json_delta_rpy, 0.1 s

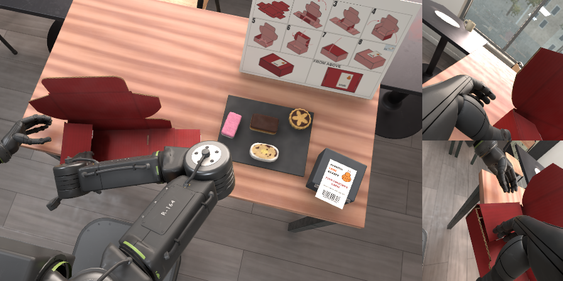R 301 1 891, -9 -21 -97, 65 73 -22, 81, tips 13 -10 103, 18 90 104, 4 89 105, -10 90 103, -24 87 86. L 404 170 877, 37 -90 -24, -89 -42 17, 52, tips 13 -8 104, 18 -72 105, 3 -73 105, -10 -73 102, -23 -71 93. Base. Camera 194 -362 1812, 29 8 -95, 23 -97 -1

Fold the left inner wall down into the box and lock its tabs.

{"right": {"middle": {"middle_x": -1.3, "middle_y": -0.3, "middle_z": -0.1}}, "left": {"position": {"x": -6.4, "y": 0.1, "z": 3.8}, "rotation": {"roll": 6.4, "pitch": -4.8, "yaw": 0.3}, "little": {"little_x": 0.4, "little_y": 1.1, "little_z": 0.2}}}
